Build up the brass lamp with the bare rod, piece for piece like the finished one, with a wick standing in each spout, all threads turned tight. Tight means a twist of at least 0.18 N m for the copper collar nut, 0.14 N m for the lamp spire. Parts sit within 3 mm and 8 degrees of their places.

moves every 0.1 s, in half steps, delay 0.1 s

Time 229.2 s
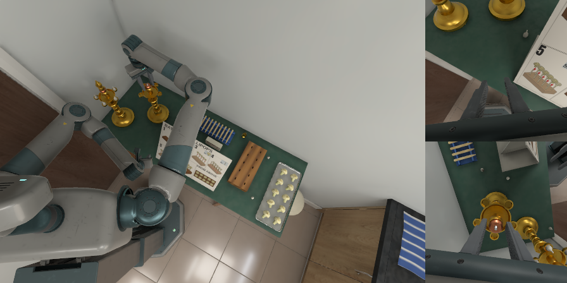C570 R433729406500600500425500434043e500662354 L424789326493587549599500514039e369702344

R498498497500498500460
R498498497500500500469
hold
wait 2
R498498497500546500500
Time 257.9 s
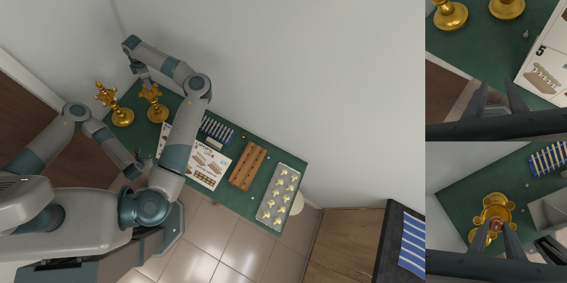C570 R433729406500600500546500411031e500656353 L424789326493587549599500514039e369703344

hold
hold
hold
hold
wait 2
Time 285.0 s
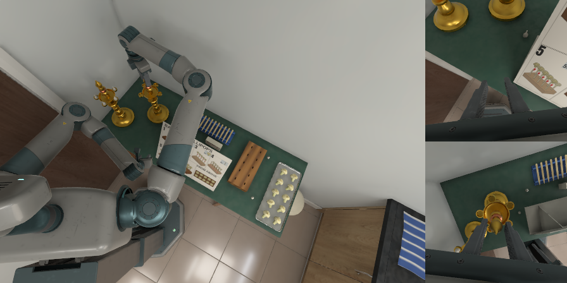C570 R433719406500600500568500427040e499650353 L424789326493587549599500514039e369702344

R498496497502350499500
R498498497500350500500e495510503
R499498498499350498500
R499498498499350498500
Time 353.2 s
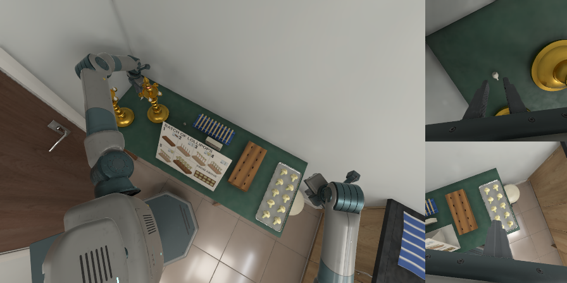C570 R610689267523596514553500415000e579652178 L403795436492599491572500431034e395670380

L501504497500492500500
L499512498500482500500
L499524498500468500500
L499534498500462500500
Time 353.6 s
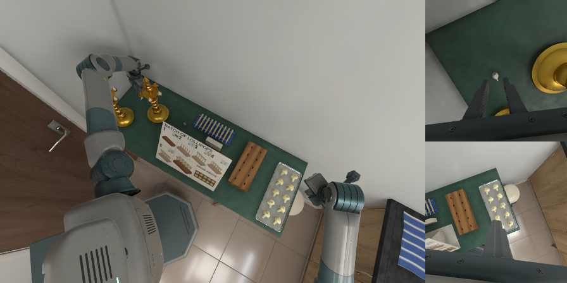C570 R610689267523596514553500415000e579652178 L403796436492599491576500435034e396671380

L499544498500468500500
L499550498
L499544498
L499534498
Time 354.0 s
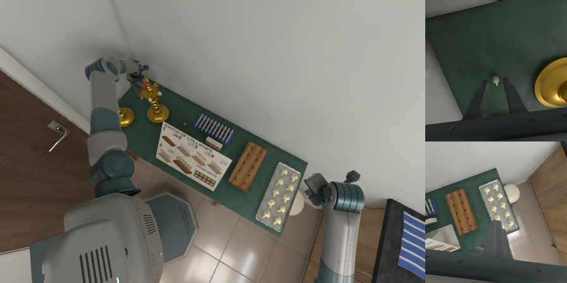C570 R611689267523596514553500415000e579652178 L403803436494599489585500448034e401676381

L498520497
L498510497
L500504496
hold
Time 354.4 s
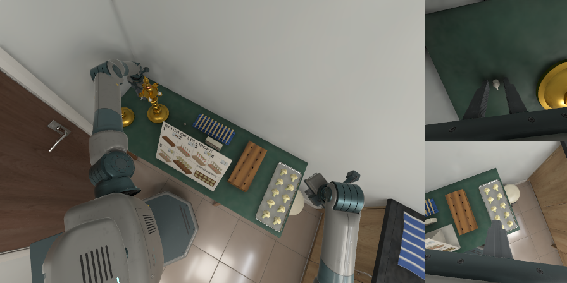C570 R610689267523596514553500415000e579652178 L403807436494599489586500448034e404680382

hold
L499498498502500499466
hold
hold
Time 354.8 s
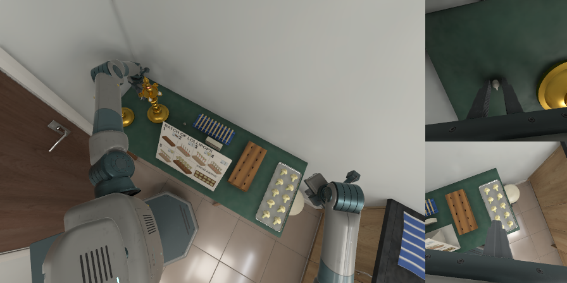C570 R611689267523596514553500415000e579652178 L403807436494599490585500448015e404681382

hold
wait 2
L500488496
L500478496
L498456497500502500500
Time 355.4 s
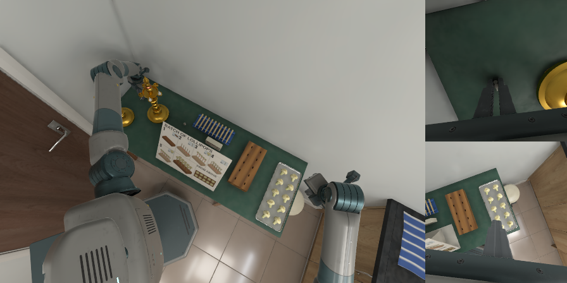C570 R611689267523596514553500415000e579652178 L403807436494599490585500448011e403680382

L498434497500506500500
L499406498500512500500
L500386496500516500500
L500368496500518500500e424430476
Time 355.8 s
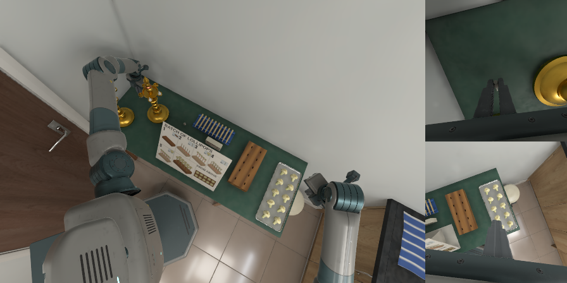C570 R611689267523596514553500415000e579652178 L403799436494599490584500446011e398673381

L498358497500518500500e419436468
L498352497500518500500e425442466
L498348497498518501500
L498346497498516501500
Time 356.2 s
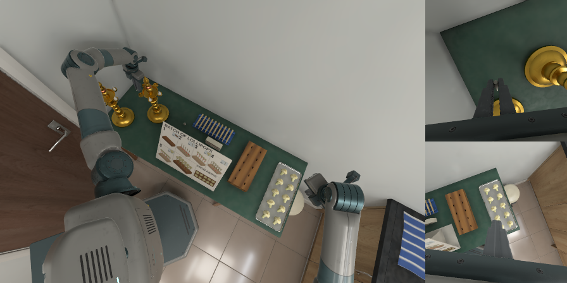C570 R611689267522596514553500415000e579652178 L403778436493599491578500438011e385662376

L500344496498514501500
L500342496499510498500
L500344496
L498346497
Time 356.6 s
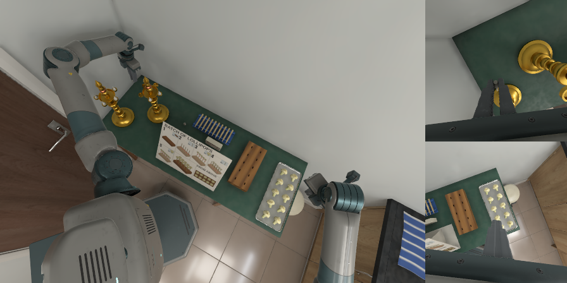C570 R611689267522596514553500415000e579651178 L403755436492599492573501432011e376653370

L500350496
L503352493501490497500
L507354489504480495500e480468479
L516356476507470493500e473464472
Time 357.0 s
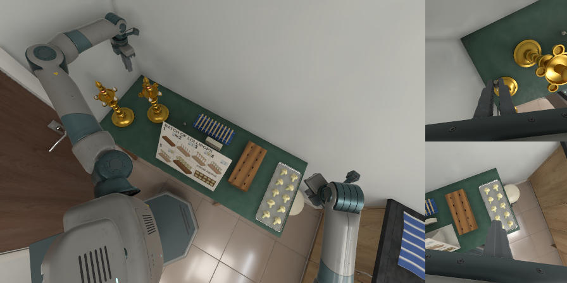C570 R610689267523596514553500415000e579651178 L403731436492599492573500432011e371646366

L527362460511462491500e466460464
L546388434513456490500e457458453
L562420410514454489500e450462446
L574454391514452489500
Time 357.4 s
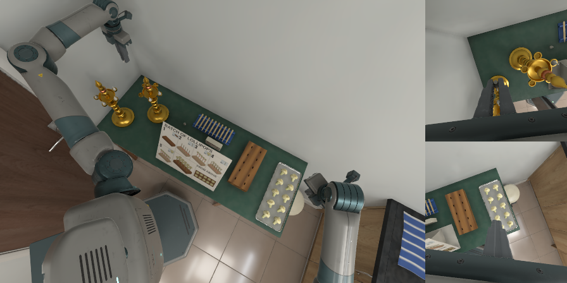C570 R610689267523596514553500415000e579652178 L406710432497600497584501446011e365640360

L579478384515452491500
L576490387514454492500
L572496395512458493500
L565498404512462493500
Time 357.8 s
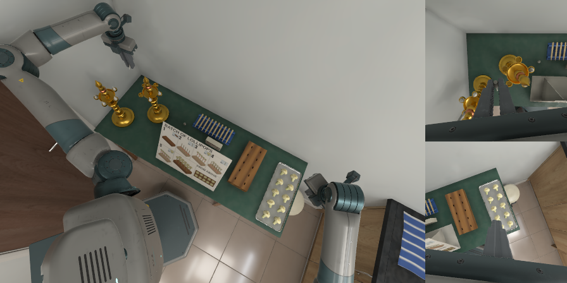C570 R610689267522596514553500415000e579651179 L418705416500600507595502469011e357634350

L559502409510464494500
L558510411511464495500e499484491
L554524413511464495500
L550550420512464497500
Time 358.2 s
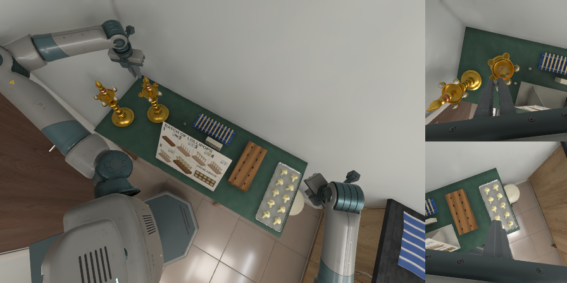C570 R611689267522596514553500415000e579651179 L427705402501599514599501489011e355630346

L540572435513464499500
L527576455511470498500
L515564474508478498500
L506540487503486498500
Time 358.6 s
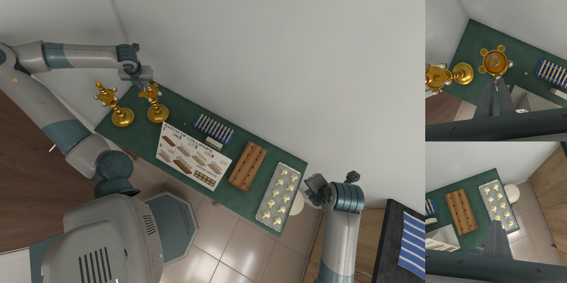C570 R611689267523596514553500415000e579651179 L434714392498598521600501508011e358629348

hold
hold
hold
L500498496
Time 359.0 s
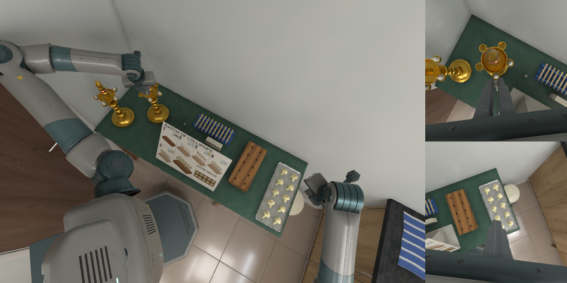C570 R610689267523596514553500415000e579651179 L435719390497597522599500515011e359630350

hold
Le501510506
Le495528508
Le490548511
Le487560513
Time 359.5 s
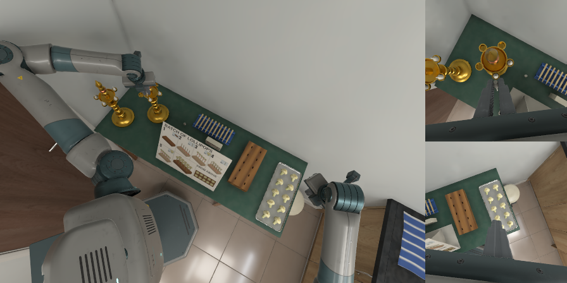C570 R611689267522596514553500415000e579652179 L436719390497597522599500515011e359631350

Le488566515
L498498497501500502500e492570517
Le493570516
Le495568515
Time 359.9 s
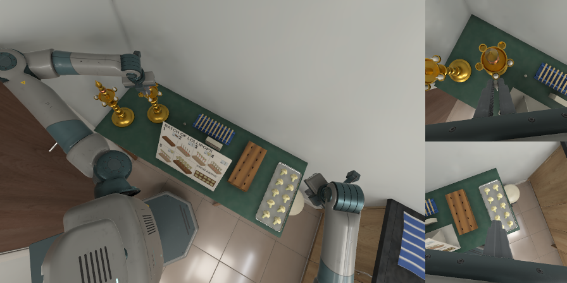C570 R610689267523596514553500415000e579651179 L435719390497597522599499515011e356640352

Le497566514
Le498562513
Le501564513
Le504566514
